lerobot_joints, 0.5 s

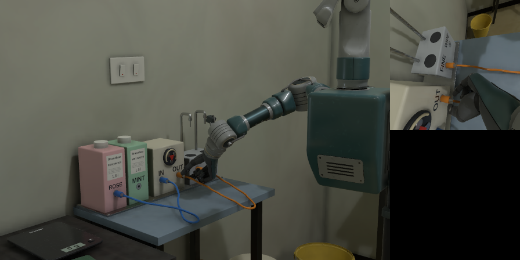R joints 94 39 -113 102 -132 68 23, 650 -131 67, 78 36 -52, -5 -78 -62, 11, tips 15 29 124, 15 65 125, 6 44 74, -10 40 66, -21 39 60. Torso joints 606. Base. Camera -348 1140 511, 59 -78 -18, -80 -60 -1
{"j1.pos": 94.1, "j2.pos": 39.1, "j3.pos": -112.9, "j4.pos": 101.9, "j5.pos": -132.2, "j6.pos": 67.7, "j7.pos": 22.6, "grip.pos": 11, "thumb_x.pos": 15.1, "thumb_y.pos": 29.0, "thumb_z.pos": 124.0, "index_x.pos": 15.4, "index_y.pos": 65.1, "index_z.pos": 125.2, "middle_x.pos": 5.8, "middle_y.pos": 44.0, "middle_z.pos": 74.3, "ring_x.pos": -9.8, "ring_y.pos": 40.2, "ring_z.pos": 65.9, "little_x.pos": -21.4, "little_y.pos": 39.2, "little_z.pos": 59.6, "t1.pos": 606.2, "forward.pos": 0.0, "left.pos": 0.0, "turn_left.pos": 0.0}

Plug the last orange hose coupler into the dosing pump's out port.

{"j1.pos": 102.9, "j2.pos": 44.5, "j3.pos": -111.8, "j4.pos": 115.3, "j5.pos": -124.6, "j6.pos": 78.5, "j7.pos": 18.7, "grip.pos": 21, "thumb_x.pos": 14.5, "thumb_y.pos": 22.6, "thumb_z.pos": 123.9, "index_x.pos": 14.6, "index_y.pos": 71.6, "index_z.pos": 125.2, "middle_x.pos": 5.7, "middle_y.pos": 43.9, "middle_z.pos": 74.3, "ring_x.pos": -9.9, "ring_y.pos": 40.1, "ring_z.pos": 65.7, "little_x.pos": -21.2, "little_y.pos": 39.0, "little_z.pos": 59.3, "t1.pos": 607.0, "forward.pos": 0.0, "left.pos": 0.1, "turn_left.pos": 0.0}
